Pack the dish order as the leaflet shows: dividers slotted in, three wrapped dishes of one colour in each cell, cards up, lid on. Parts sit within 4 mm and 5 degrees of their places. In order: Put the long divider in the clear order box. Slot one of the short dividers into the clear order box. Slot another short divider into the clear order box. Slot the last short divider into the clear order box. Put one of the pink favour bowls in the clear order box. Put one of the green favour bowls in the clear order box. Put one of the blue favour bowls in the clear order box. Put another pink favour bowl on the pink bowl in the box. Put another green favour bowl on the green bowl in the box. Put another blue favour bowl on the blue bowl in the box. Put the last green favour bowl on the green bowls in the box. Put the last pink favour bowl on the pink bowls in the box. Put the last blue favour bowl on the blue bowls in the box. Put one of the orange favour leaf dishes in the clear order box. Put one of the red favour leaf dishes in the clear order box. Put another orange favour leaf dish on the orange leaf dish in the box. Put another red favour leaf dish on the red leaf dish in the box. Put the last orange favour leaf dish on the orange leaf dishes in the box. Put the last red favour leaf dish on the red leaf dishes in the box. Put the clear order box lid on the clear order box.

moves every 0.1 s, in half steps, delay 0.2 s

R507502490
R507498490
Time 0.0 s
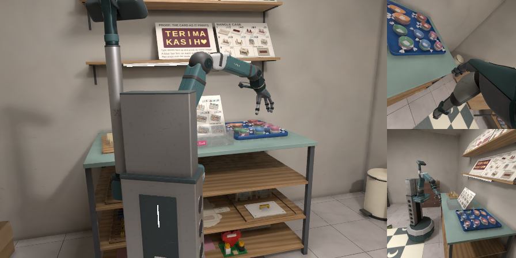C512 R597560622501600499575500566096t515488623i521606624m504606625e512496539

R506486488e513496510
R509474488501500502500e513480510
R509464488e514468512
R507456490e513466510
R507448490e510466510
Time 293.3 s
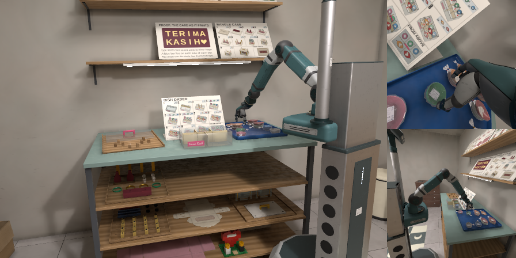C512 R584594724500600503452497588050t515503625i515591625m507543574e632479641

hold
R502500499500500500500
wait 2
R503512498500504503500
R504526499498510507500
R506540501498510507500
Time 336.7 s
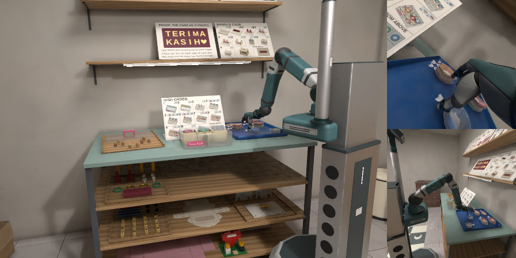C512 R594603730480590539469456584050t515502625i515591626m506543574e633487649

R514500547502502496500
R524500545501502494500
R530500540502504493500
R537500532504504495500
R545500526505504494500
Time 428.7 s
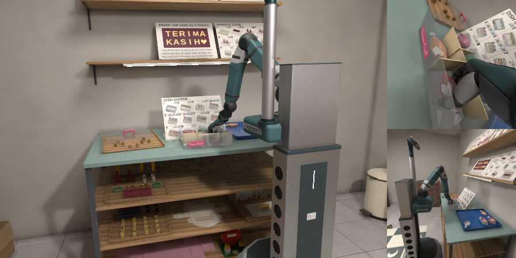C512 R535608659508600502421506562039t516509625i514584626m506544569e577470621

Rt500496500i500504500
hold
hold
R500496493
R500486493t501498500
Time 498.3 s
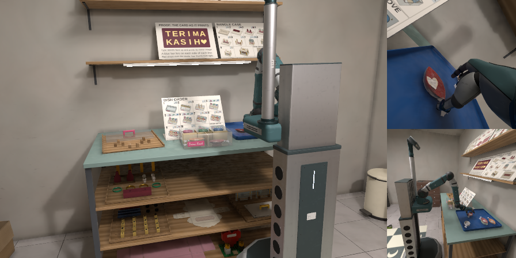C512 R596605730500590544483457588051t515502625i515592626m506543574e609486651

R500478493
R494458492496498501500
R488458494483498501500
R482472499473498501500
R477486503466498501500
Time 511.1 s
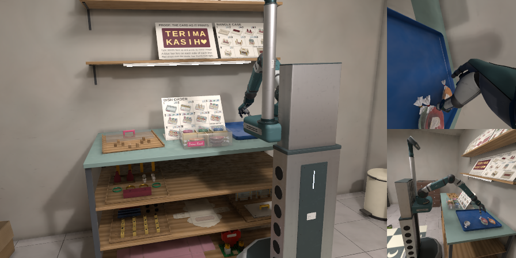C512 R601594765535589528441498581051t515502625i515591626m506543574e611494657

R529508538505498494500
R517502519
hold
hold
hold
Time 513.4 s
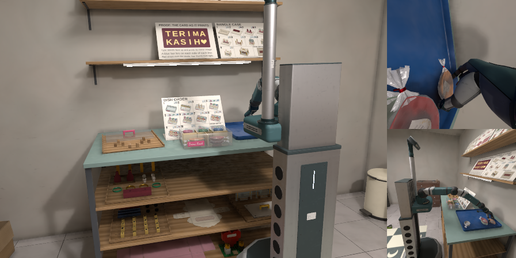C512 R618609787543584532442499581047t515504625i515589626m506543574e616523666

Rt500503500i500496500
Rt500503500i500496500
R502498493t500503500i500496500
Rt500503500i500496500
Rt500499500i500499500
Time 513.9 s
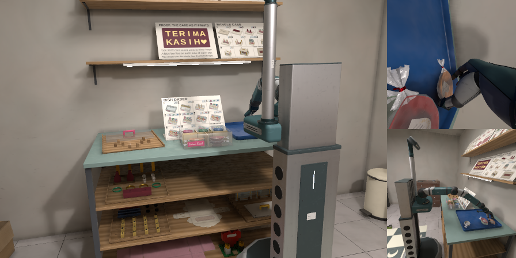C512 R618609787543584532442499581040t515509625i515583626m506543574e616523666

Rt501501500i501498500m500500498
Rt501502500i501497500m500500497
R505498494t500503500m500500497
R504484495m500500497
R504466495
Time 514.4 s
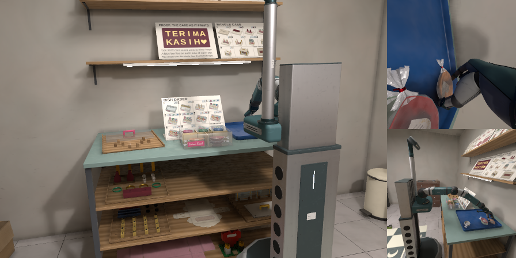C512 R618609787543584532442499581039t516508625i515581626m506543572e616522666

R502444493t500503500
R501428489i500497500
R484434469500498500500
R465452444500494500500
R451478427500492500500
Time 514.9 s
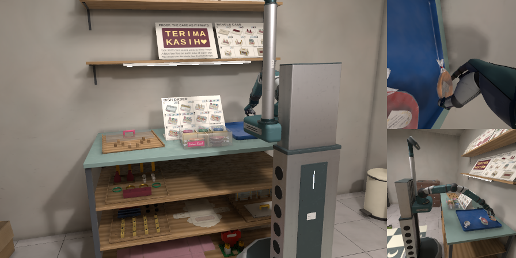C512 R617596786543584532441499581039t515509625i515581626m506543570e616514665

R443498420500490500500
R440510415498490501500
R439512414498490501500
R437510415498488501500
R438512416498488501500
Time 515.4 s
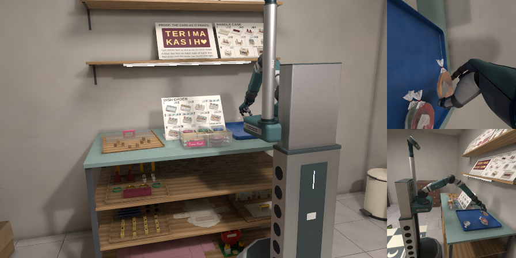C512 R604592768540584536436498577039t515509625i515581626m506543569e611492656

R439514418498488501500
R443518423500488500500
R456534440500490500500
R473550465497494500500
R488554484
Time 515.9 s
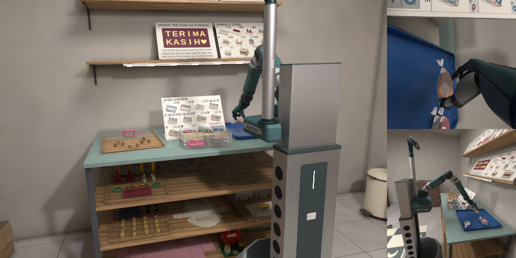C512 R588595747536584540428498569039t515509625i515581626m506543569e604482648

R495548494
R499534496
R500522497
R500510497
hold
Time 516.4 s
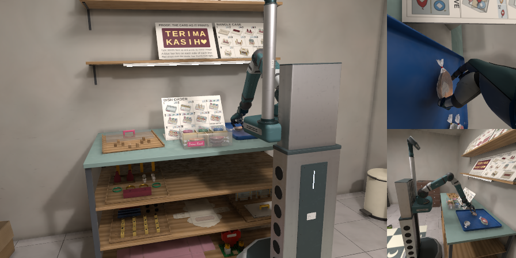C512 R584608742535585540426499567039t515509625i515581626m506543569e601488652

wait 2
Rt501502500i500498500
Rt500501500i500499500
Rt500498500i500502500
Rt500496500i500504500
Rt500492500i500510500m500500501
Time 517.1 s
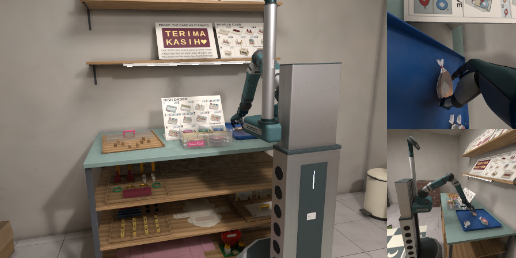C512 R584608742535585540426499567039t516508625i515581626m506543569e601489652

Rt500494500m500500503
Rt500497500m500500503
R500500497m500500503
hold
hold
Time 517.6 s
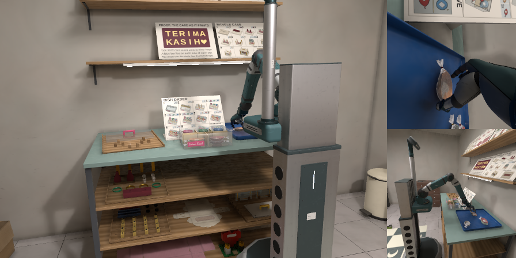C512 R584608742535585540426499567051t515501625i515591626m506543572e601489652

Rm500500501
hold
R502494499
R502482499
R500468497502502503500
R499456496502508509500
R499456498502514516500
R499474498503520523500
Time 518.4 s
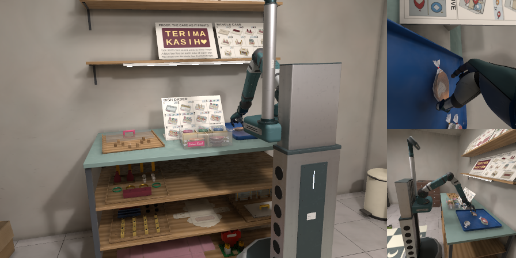C512 R584605742535585540426498568051t515501625i515591626m506543574e601486651

R496490498504522528500
R496494498505522529500
R498496497506522531500
R498496497504522532500
R496496498503522530500
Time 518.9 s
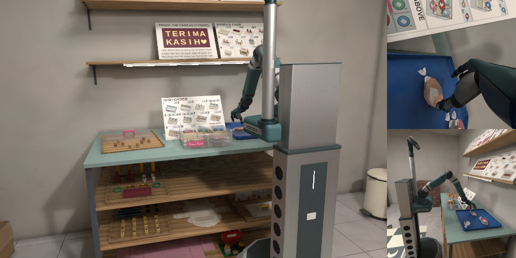C512 R582598742524590538439484578051t515501625i515591626m506543574e602482648

R498496497503520530500
R498496497504520532500
R498496497504520532500
R498498497503520533500
R498498497503518533500
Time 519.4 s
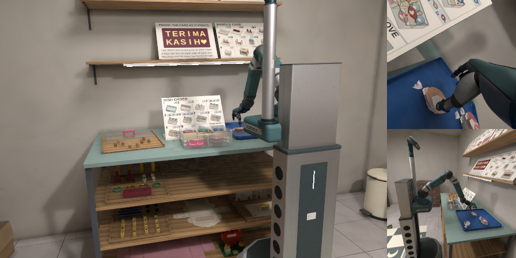C512 R580597742503593538466465587051t515501625i515591626m506543574e603483648

R498498497504518532500
R499498496504518532500
R499498496503516533500
R498498497503516533500
R498498497504512528500
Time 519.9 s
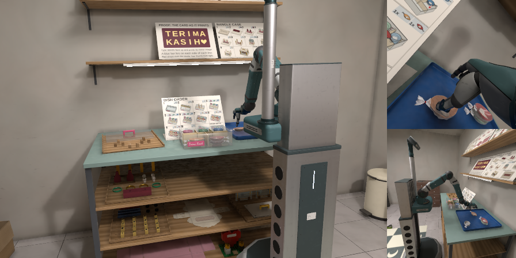C512 R578596742482589541494457590051t515501625i515592626m506543574e603484650

R500500497503508520500
R500500497503506513500
hold
hold
R500502497500500500500
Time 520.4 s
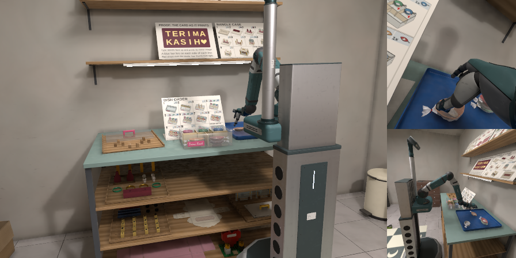C512 R577595742467582546513456589051t515501625i515592626m506543574e603486651

R502516499
R502532499498500501500
R500544500
R498548501
R490534513501500502500
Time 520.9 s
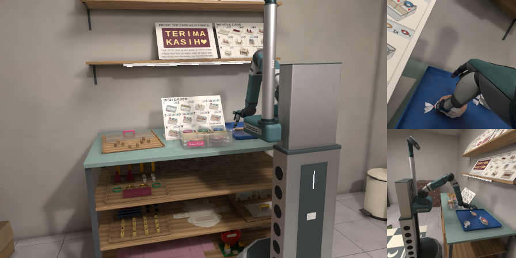C512 R577599742466582545514457589051t515501625i515592626m506543574e603489652

R480514530502498503500
R479502541
R485500547
R495498549
R501500547499502498500
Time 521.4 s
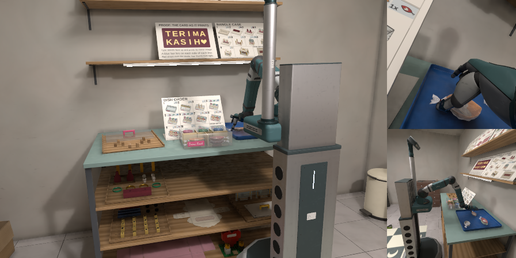C512 R572605749464582546513456589051t515501625i515592626m506543574e601497657

R506498541
R510500530
R507494512
R505486496
R507470487496500498500
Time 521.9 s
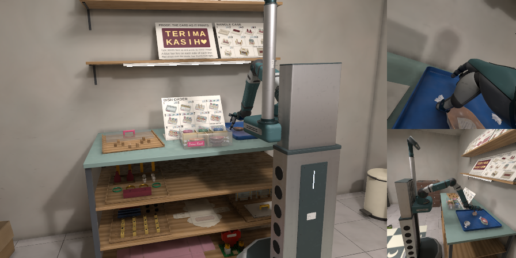C512 R573605760466582545514457589051t515501625i515592626m506543574e601502659

R514454482489500496500
R522460476478500491500
R531478468471500489500
R536490468467500487500
R537494466466500488500
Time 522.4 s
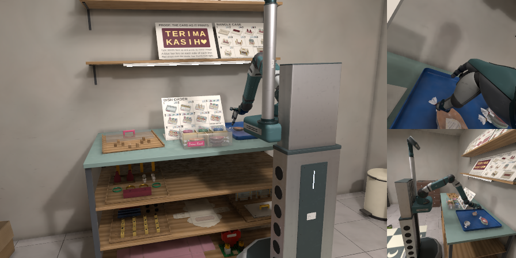C512 R576597756470588536513466593051t515501625i515592626m506543574e603493655

R537496466466500488500
R535496470468500492500
R529496478475500494500
R521498484484500495500
R513498490490500497500
